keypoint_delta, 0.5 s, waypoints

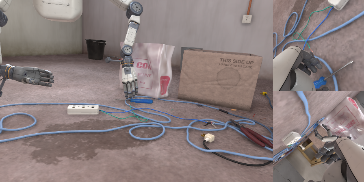R -380 207 788, 83 -3 -56, 54 28 79, 50, tips 15 14 124, 21 79 125, 4 79 125, -12 80 122, -27 82 109. L -24 284 968, 17 97 17, -7 -16 98, 40, tips 15 -19 124, 21 -74 125, 4 -74 125, -13 -75 121, -27 -77 109. Camera 329, 2 26 96, 100 -7 0

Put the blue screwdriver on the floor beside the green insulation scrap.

R500500500502501504497499496t500500500i500500500m500500500r500500500 L535501506501503487497498495t500500500i500500499m500500500r500500500l500501500
